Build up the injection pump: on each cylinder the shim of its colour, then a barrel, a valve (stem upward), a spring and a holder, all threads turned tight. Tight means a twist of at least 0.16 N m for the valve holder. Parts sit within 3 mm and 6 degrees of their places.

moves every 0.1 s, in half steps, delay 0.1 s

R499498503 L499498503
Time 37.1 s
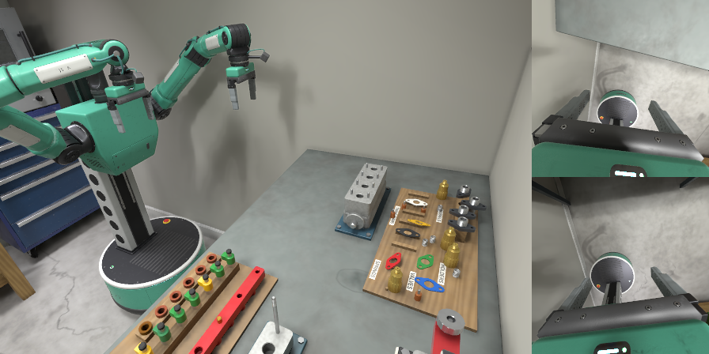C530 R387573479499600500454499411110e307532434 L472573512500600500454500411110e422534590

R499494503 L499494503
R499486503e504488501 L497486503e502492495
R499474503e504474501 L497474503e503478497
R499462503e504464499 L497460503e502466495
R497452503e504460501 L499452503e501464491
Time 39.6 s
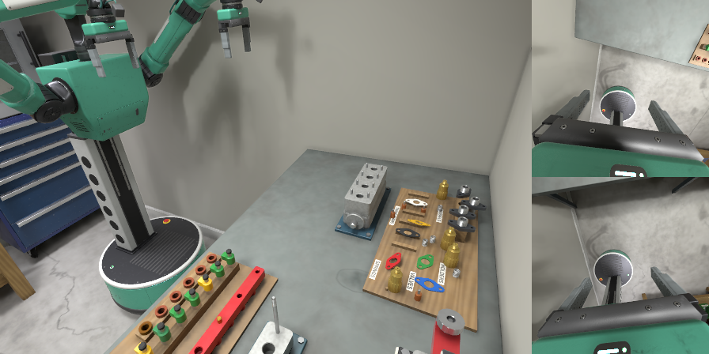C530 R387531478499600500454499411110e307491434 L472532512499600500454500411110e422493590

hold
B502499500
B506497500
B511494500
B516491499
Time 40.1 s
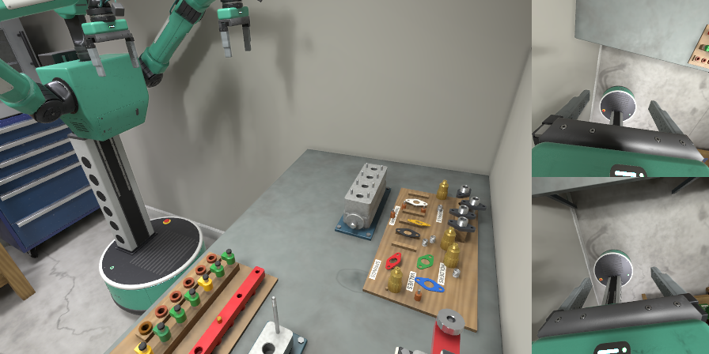C530 R388531478499600500454499411110e308491433 L472531511500600500454500411110e423493589

B521488499
B526485499
B530483499
B534481499
B538479499
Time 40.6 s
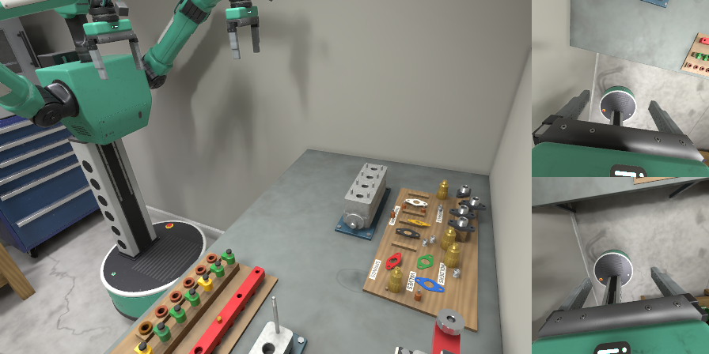C530 R396531464499600500454499411110e315491422 L481532497500600500453500411110e431493577

R499498503 B542476499
B545474499
B548473498
B551471498
B553470498
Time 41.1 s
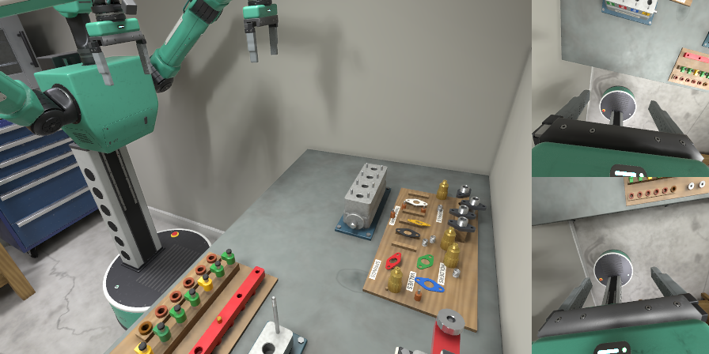C530 R410531441499600500454499411110e329491400 L495532474500600500453500412110e445493555

B556468498
B557468498
B559467498
B559466498
B560466498
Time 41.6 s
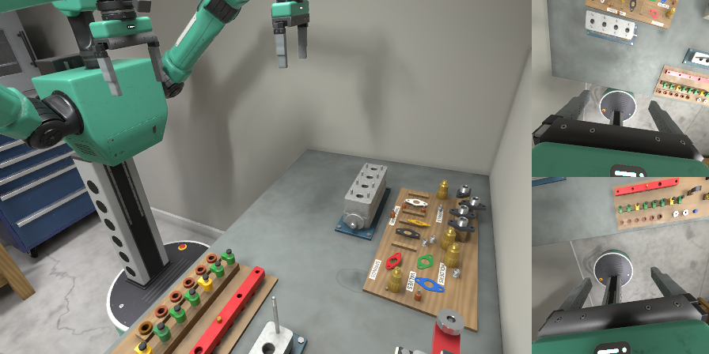C530 R428531411499600500453499412110e346491371 L514532443500600500452500412110e464493525

B560466498
B560466498
B559466498
B559467498
B557468498
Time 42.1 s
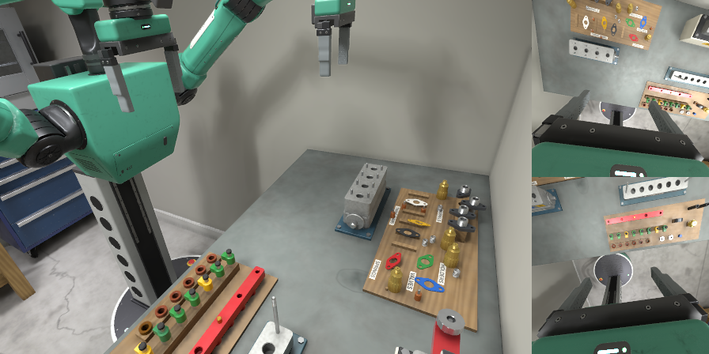C530 R447531379499600500452499412110e365491340 L533532411499600500452500412110e483493493

B555469499
B552471499
B550472498
B547473498
B543475499
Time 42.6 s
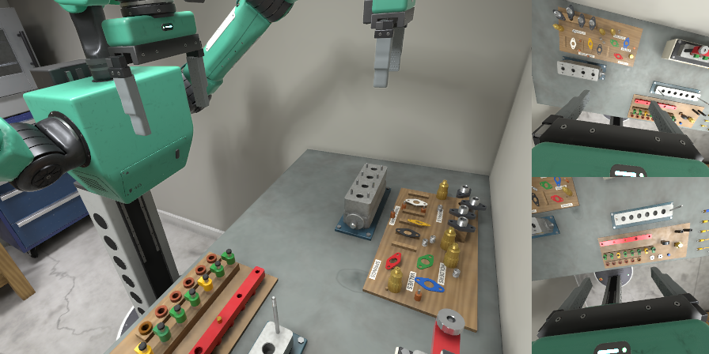C530 R464531351499600500452499412110e381491312 L550532382499600500451500413110e501492465

B540478499
B536480498
B532482499
B528484499
B524487499
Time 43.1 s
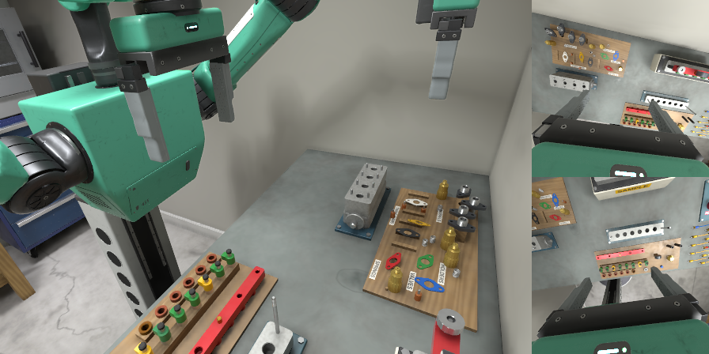C530 R475531332499600500452500413110e393491291 L561532362499600500451500413110e513492444

B519489499
B513492500
B509495500
hold
hold
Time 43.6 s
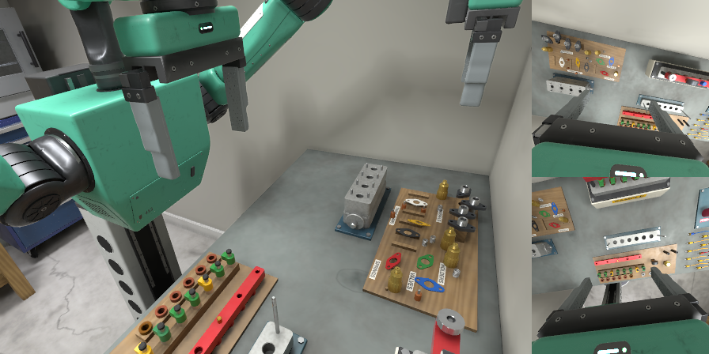C530 R480531323499600500451500413110e398491282 L566532354500600500451500413110e519492435

hold
hold
hold
hold
L500502506
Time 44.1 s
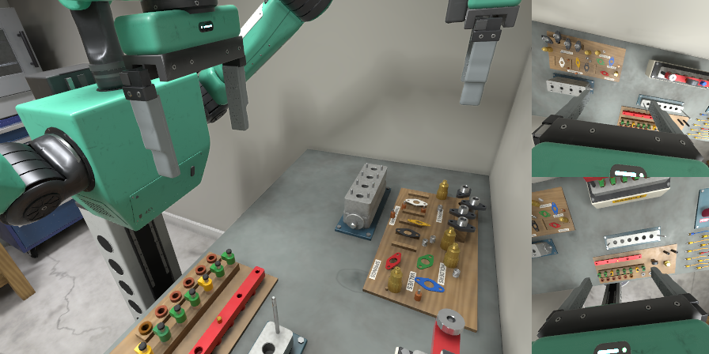C530 R480531324499600500451499413110e398491282 L566532354499600500451500413110e519493434

L506512517
L515528531503498501500
L523548547503496503500e533524533
L528566560505498502500e544534550
L530582572505498502500e548540563
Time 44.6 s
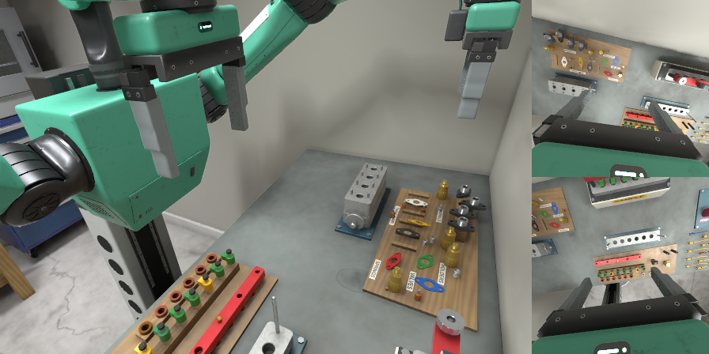C530 R480531324499600500451500413110e399491282 L570539361498600502452501412110e523494439

L527592582503498503500e550544573
L521596588503498503500e548550585
L512598591503500501500e545556590
L503598590500502500500e539558595
L495594585497502499500e530560595
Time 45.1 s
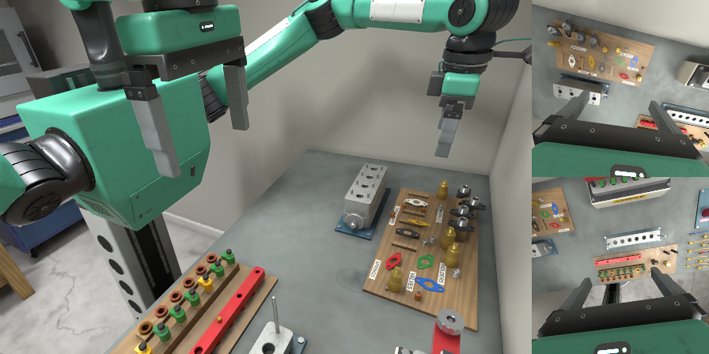C530 R480531324499600500451500413110e398491282 L576565383497600505453503412110e535506462

L486584579497502499500e522558590
L481572571497504497500e513554583
L478560561495504498500e508548574
L479548548495502498500e503542561
L481534537497502497500e501532544
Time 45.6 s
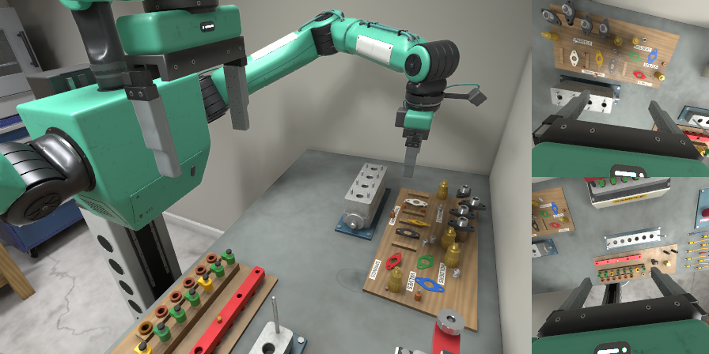C530 R480531324499600500451499413110e398491282 L572585402499600502450501413110e540520487

L485522524497502499500
L491510512
L495502504
hold
hold
L498498501
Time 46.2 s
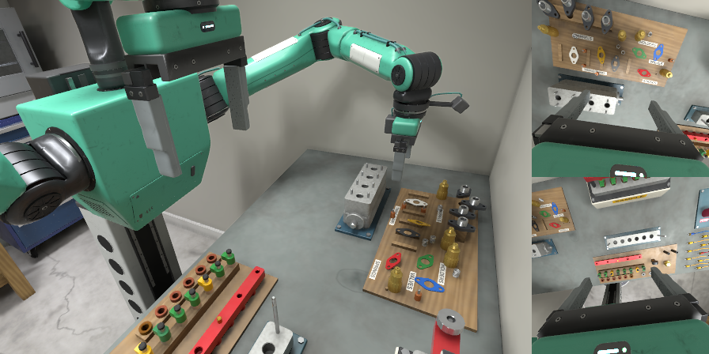C530 R480531324499600500451499413110e399491282 L570590406500600500450500414110e540524494

hold
hold
L496496501
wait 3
L499494498500496500500
L501496496500490500500
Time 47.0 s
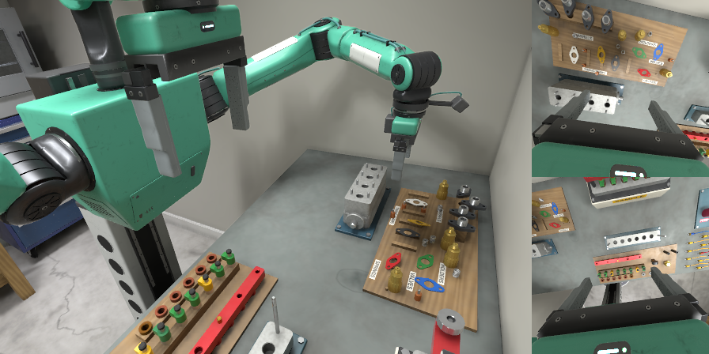C530 R480531324499600500451499413110e399491282 L570590406500600500450500414110e540524495

L507516485499474498500
L511544473499458498460
L517568464500444500460
L521582458500436500460e519526442
L521586458500432500464e518528438
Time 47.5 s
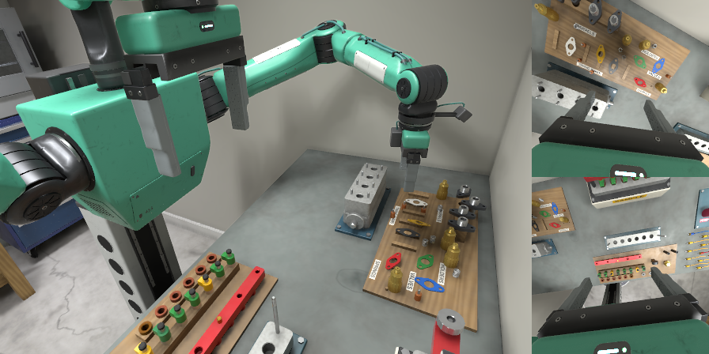C530 R480531324499600500451499413110e399491282 L573598401500600500477500403081e542527488

L521586458499432498500e517534436
L521588458499432498500e515542437
L521586458497434499500e513542436
L520584461497438499500
L517576464499442498500
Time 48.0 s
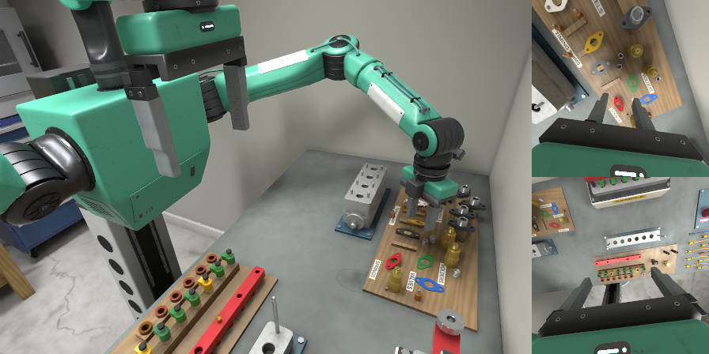C530 R480531324499600500451499413110e398491282 L579622389500600500539500408045e546536472

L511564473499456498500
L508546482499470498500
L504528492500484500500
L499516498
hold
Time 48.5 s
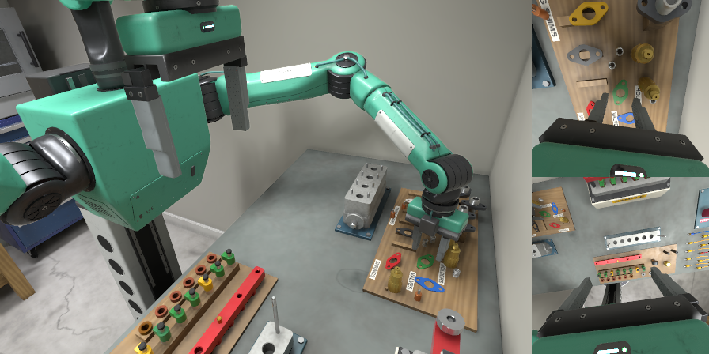C530 R480531324499600500451499413110e398491282 L582637382500600500569500427045e547545461

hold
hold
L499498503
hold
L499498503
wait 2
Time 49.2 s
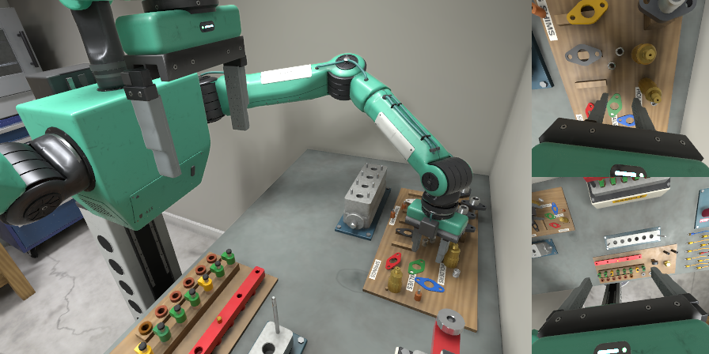C530 R480531324499600500451499413110e398491282 L582638383500600500569500427045e547546461

L491498499499506498500e499494492
L483498495499514498500
L474496488500520500500
L469498486500524500500
L474498488500518500500
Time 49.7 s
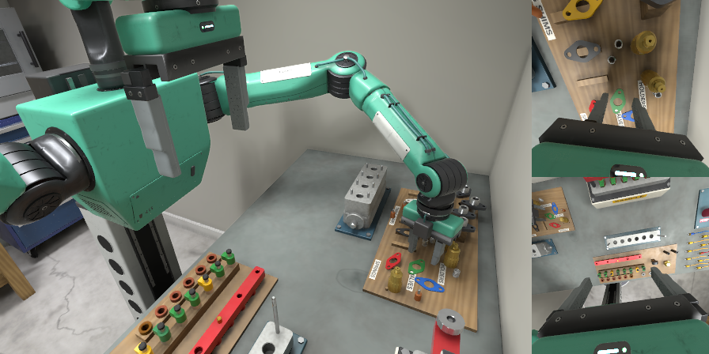C530 R480531324499600500451499413110e398491282 L579638381500600500560500420045e547544461

L483498493
L492498496
hold
L498498501
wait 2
L498506501
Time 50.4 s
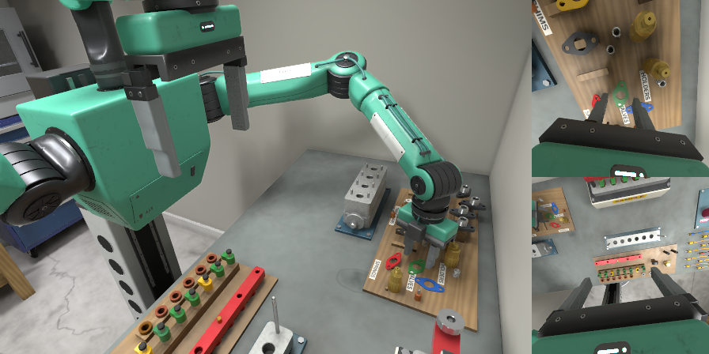C530 R480531324499600500451499413110e398491282 L576638379500600500556500417045e547544460

L498514501
L497522499
L497526499
L498522501
L499512503
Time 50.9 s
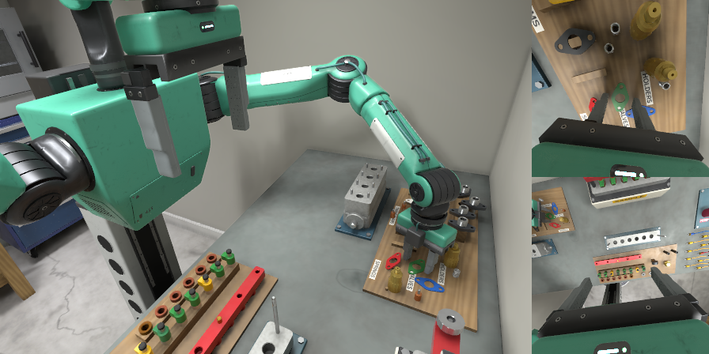C530 R480531324499600500451499413110e398491282 L576643379500600500556500417045e547547459

L499504503
hold
L498502501500498500483
hold
hold
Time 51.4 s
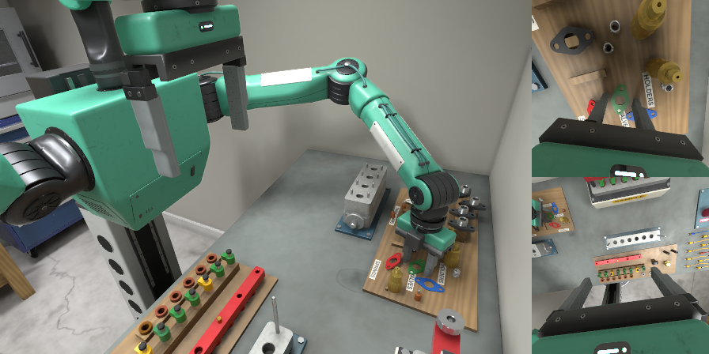C530 R480531324499600500451499413110e398491282 L576644379500600500556500417044e547548458

hold
hold
L499502503500500500494
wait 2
L499492503
L499476503
L499446504499502498500e498468507
L496424512499504498500e497454520
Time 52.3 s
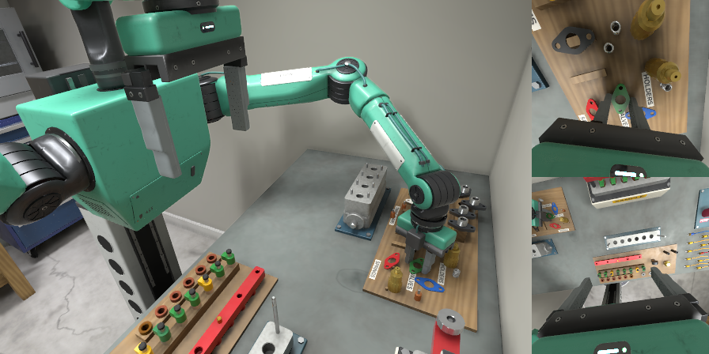C530 R480531324499600500451499413110e399491282 L576643379500600500556500417033e547547459

L495410534500514500500e496452542
L495412557501524502500e495458563
L498430582501534502500e492466584
L496452599500540500500e489478598
L495470610500544500500e484490604
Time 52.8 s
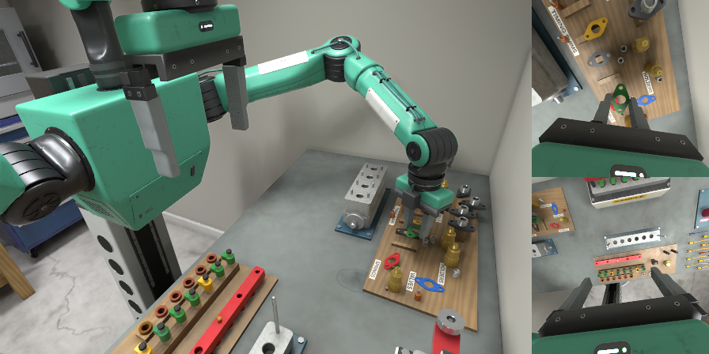C530 R480531324499600500451500413110e398491282 L575622390501600500542499409033e546535474

L495474610501546502500e480498603
L495478610503546501500e476502598
L495478610502546499500e470504598
L493478611500546500500e463508598
L493478611500548500500e459510593
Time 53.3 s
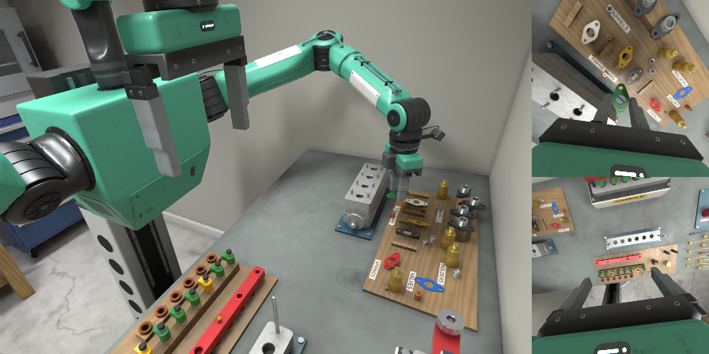C530 R480531324499600500451499413110e399491282 L575615419501600499501499400033e539533503

L495478610503548501500
L495478608503546501500
L494482606502544499500
L494490602502544499500
L495504580500534500500
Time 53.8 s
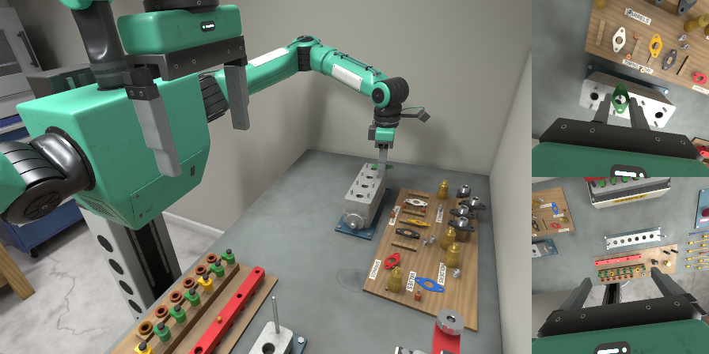C530 R480531324499600500451499413110e399491282 L574610449500600499459499409033e526538528

L496518553500524500500
L497522527
L498518507502504499500
L497508499
L497502499
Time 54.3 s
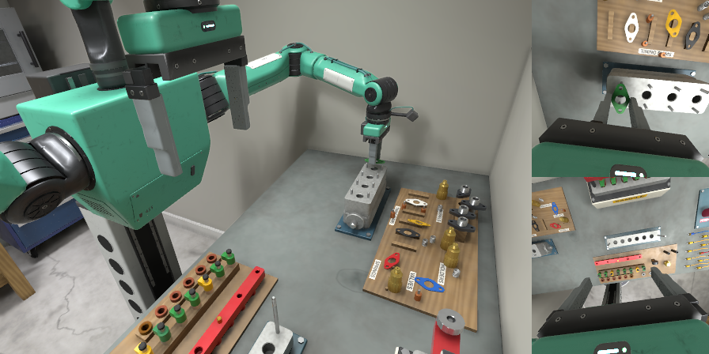C530 R480531324499600500451499413110e399491282 L574614462500600499442500418033e519544537

hold
hold
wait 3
L497496499
L497496497
L496496495
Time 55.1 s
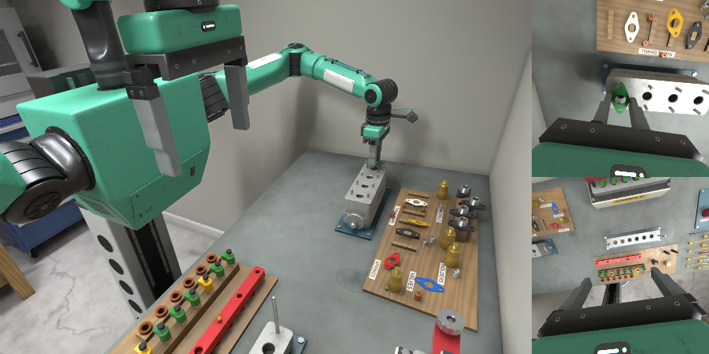C530 R480531324499600500451499413110e399491282 L574615462500600499442500418033e519544537

hold
hold
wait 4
L498498501500502500500
L498500501500504500500
L498500501500506500500
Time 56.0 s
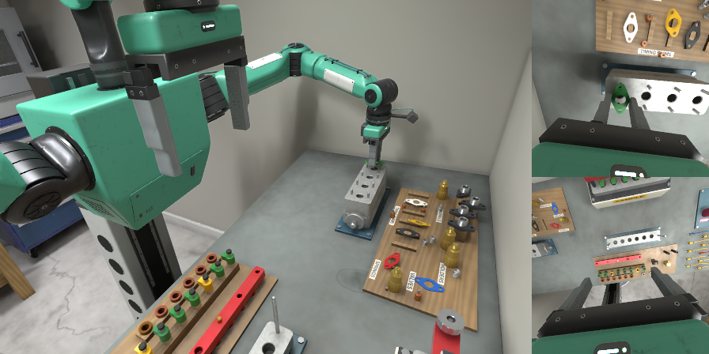C530 R480531324499600500451499413110e399491282 L574615461500600499441500419033e520544537

L499500503500508500500
L499502503500508500500
L498504501
L497506499
L497506499
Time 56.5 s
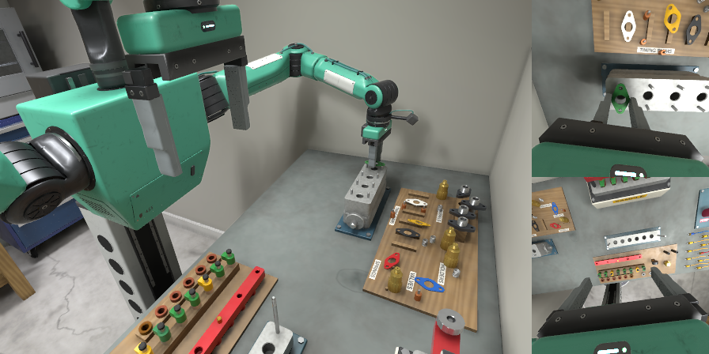C530 R480531324499600500451499413110e399491282 L574616462500600499437499422033e520544537

L496508499
L496508501
L498508501
L498508501
L497508499
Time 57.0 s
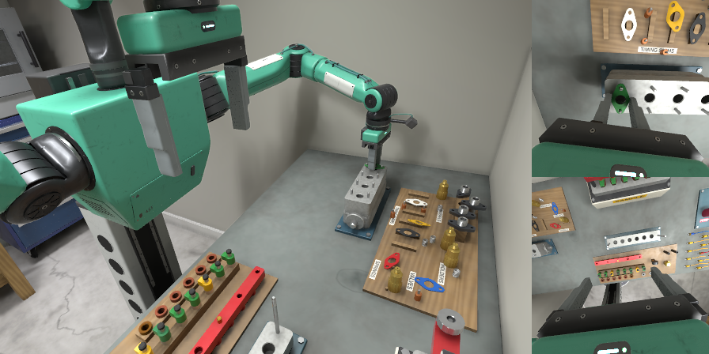C530 R480531324499600500451499413110e399491282 L574619462500600499437499422033e520545537

L497508499
L497504499
hold
hold
L497498499500502500512
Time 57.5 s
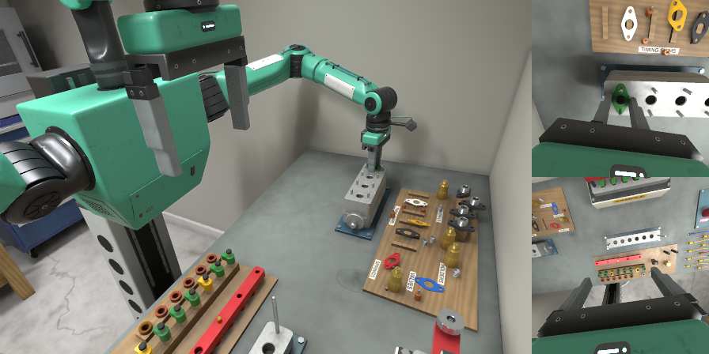C530 R480531324499600500451499413110e399491282 L574620462500600499437500422033e520545536

hold
hold
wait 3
L498488501
L497472499
L497450491499500498500
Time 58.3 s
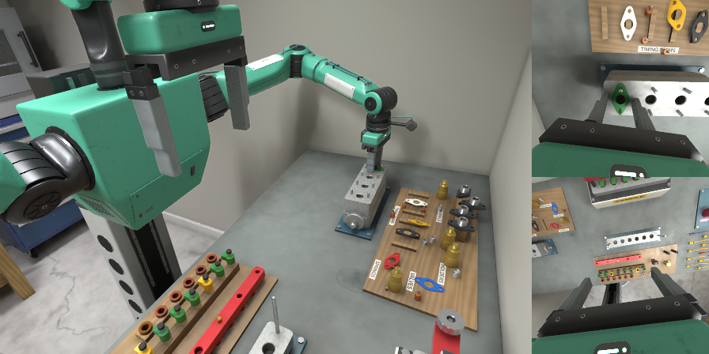C530 R480531324499600500451499413110e399491282 L574620462500600499437500423045e520545536

L494436477499500496500
L490442450495500493500
L487464424494500489524
L487492405493500488500
L488514396491500486500
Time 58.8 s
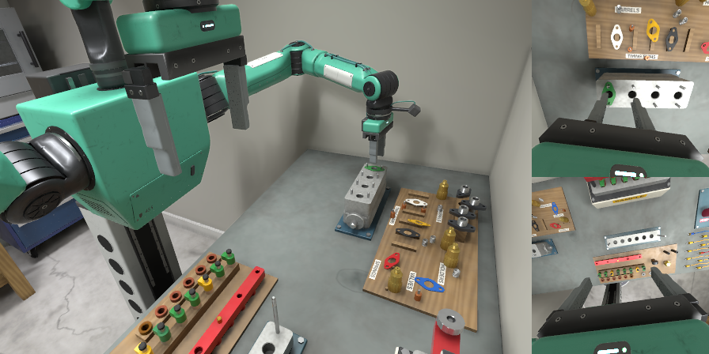C530 R480531324499600500451499413110e399491282 L572608452505600497437500423048e522542534

L487524394490500484500e542484440
L485526395490500484500e543486436
L483526395490500484500e542490429
L485528395490500484500e543498425
L487528394490500484500e542500417
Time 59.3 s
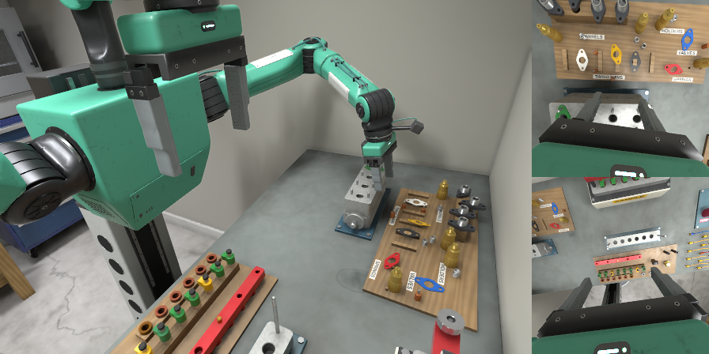C530 R480531324499600500451499413110e399491282 L569614424518598489437503422069e533538518

L486526392490502484500e540504415
L485528395490502484500e536506411
L486532397490500484500e532512407
L487542407491500486500e527522411
L488550419491500488500e522530420
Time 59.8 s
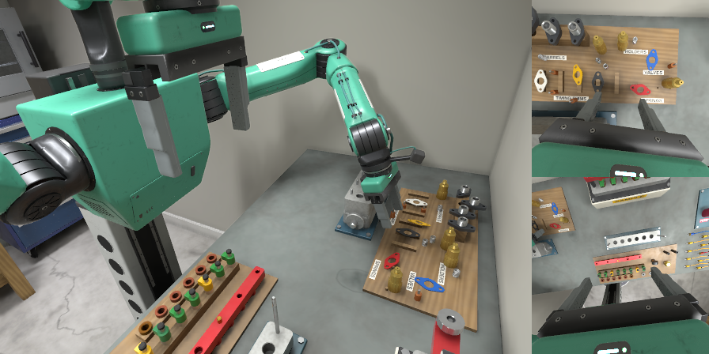C530 R480531324499600500451499413110e399491282 L566622396531593481437505422069e543539494

L492554448495500491500
L496550472
L499536492
L498520501
L499508503499500498500
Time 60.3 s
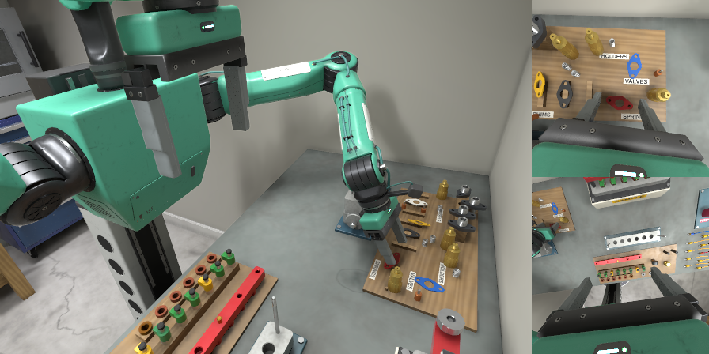C530 R480531324499600500451499413110e399491282 L564635382537590478438506422069e547547480

hold
hold
hold
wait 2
L499498504
hold
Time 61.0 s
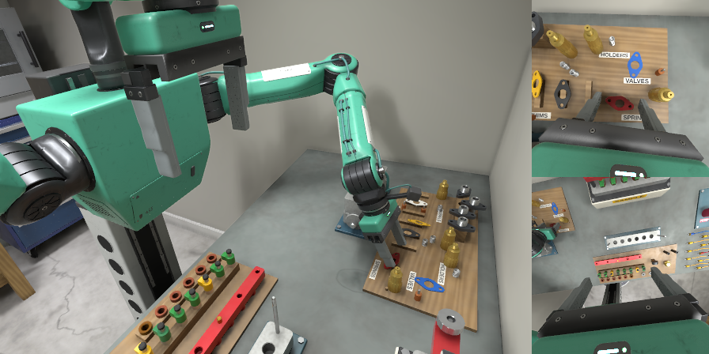C530 R480531324499600500451499413110e399491282 L564636383537590477438506422069e547548480

hold
hold
L496506501
L496514501501498502500
L497522503
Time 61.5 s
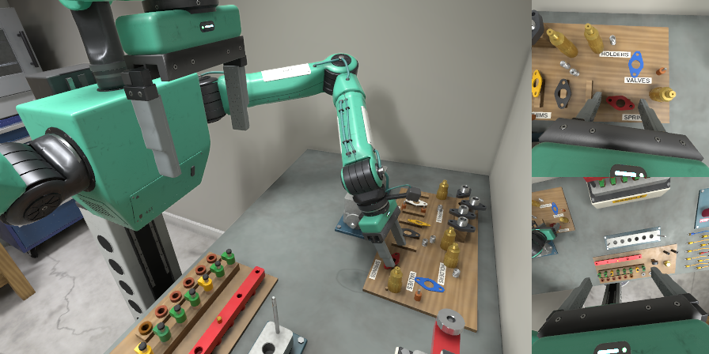C530 R480531324499600500451499413110e399491282 L564638383537590477438506422069e547548481

L497526503e502514493
L497522503e502508493
L498514501
hold
hold
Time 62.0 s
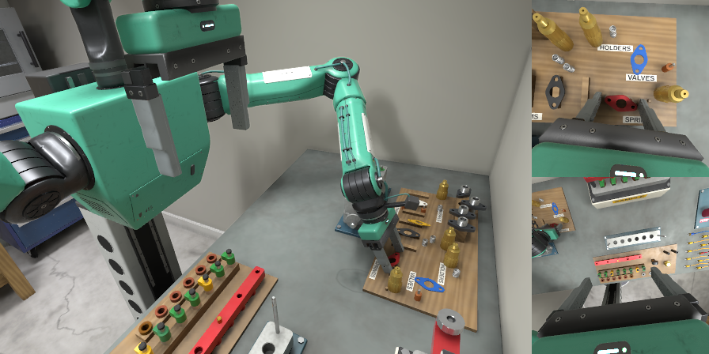C530 R480531324499600500451499413110e399490282 L564643383537590478438506422068e547551479

L498502501500500500487
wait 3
L499500503500500500494
hold
hold
L498490501
L498474501
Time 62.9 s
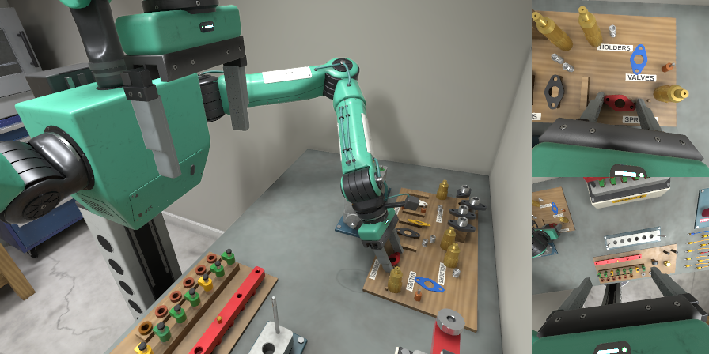C530 R480531324499600500451499413110e399490282 L564643383537590478438506421060e547551479

L498446501
L497424503500502500500e495458515
L498406511501506502500e491446527
L498400524501514504500
L502410552505528509500
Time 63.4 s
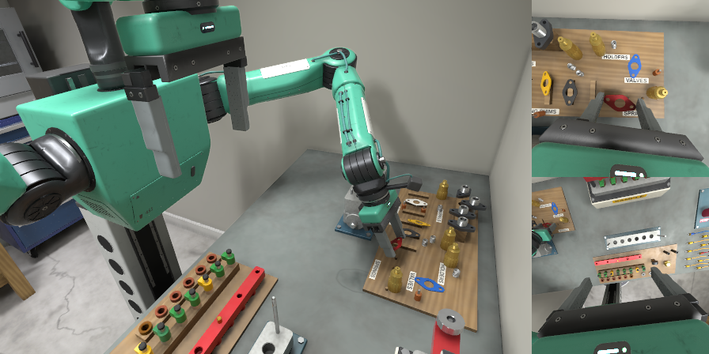C530 R480531324499600500451499413110e399491282 L564628384536591477437505423060e546543484

L501434580510544511500
L502462599514556514500
L503482609517560513500
L504494611519562512500e467506578
L504496611520564510500e467504567
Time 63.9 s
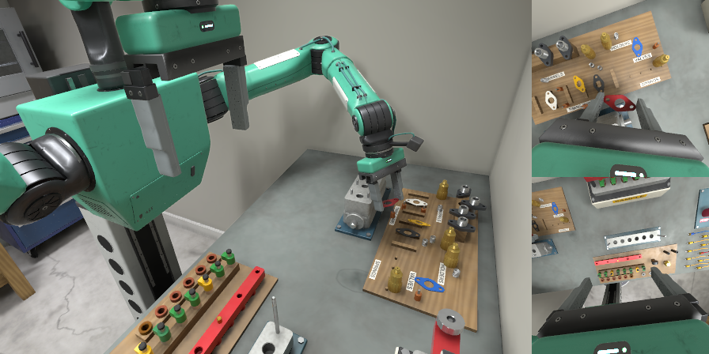C530 R480531324499600500451499413110e399491282 L565613405517595475411504455060e538538508

L502496610522564507500
L502496610523562504500
L502498610522560503500
L503500603522558501500
L502502587519548500500e479502529
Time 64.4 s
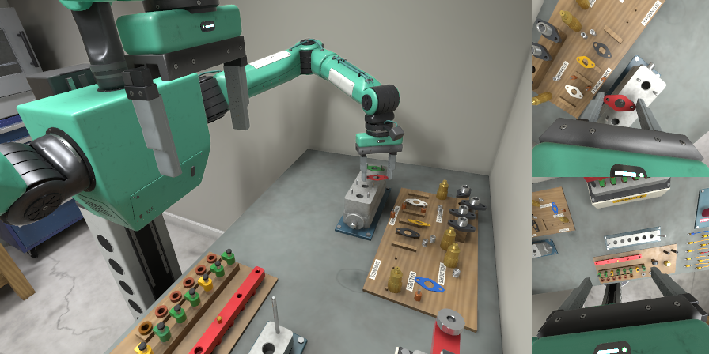C530 R480531324499600500451499413110e399491282 L566612434500599489401501511060e529541525

L502504563515536499500
L500508534509520497500
L500512511504508499500
L498510501
hold
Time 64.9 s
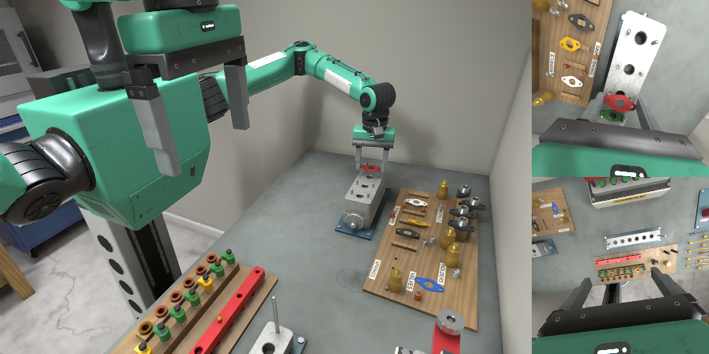C530 R480531324499600500451499413110e399491282 L567614449499600499408499538060e525542531

hold
hold
hold
L497498499
L497498497
hold
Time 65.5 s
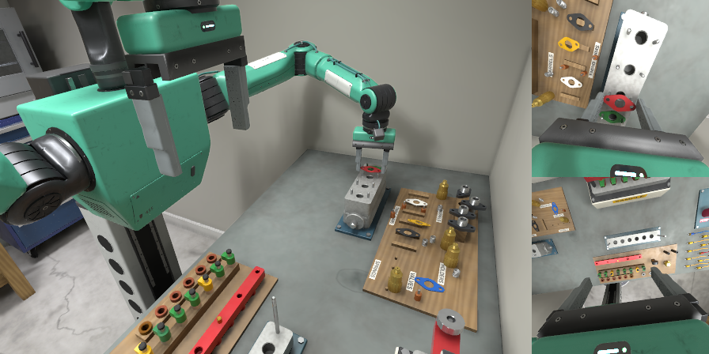C530 R480531324499600500451499413110e399491282 L567615449499600499408499538060e525542531

hold
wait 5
L497500499497498499500
hold
L496500499496498501500
L496500499496498501500
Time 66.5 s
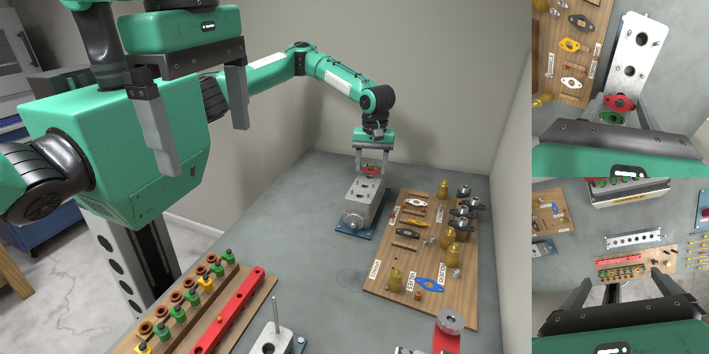C530 R480531324499600500451499413110e399491282 L567615448499600498407500537060e525542531

L497500499496498501500
L497502499
L497506499
L496508499
L497508499
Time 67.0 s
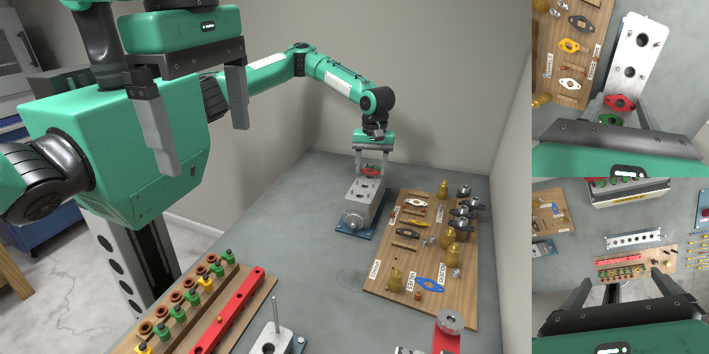C530 R480531324499600500451499413110e399491282 L566617448498600496407500536060e524543532

L498508501
L498510501
L497510499
L497508499
L498504501
